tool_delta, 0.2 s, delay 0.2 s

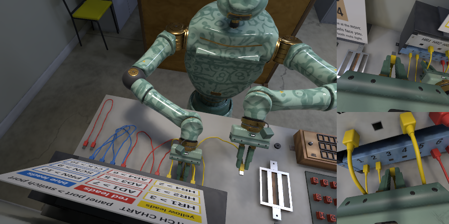R 36 743 211, -17 65 -74, -97 1 23, 14. L 228 620 220, -17 70 -70, -97 0 23, 14. Base. Camera 805, -1 82 57, 100 2 0

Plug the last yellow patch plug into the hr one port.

R510501511500500500486 L500500500500500500486 B500500500
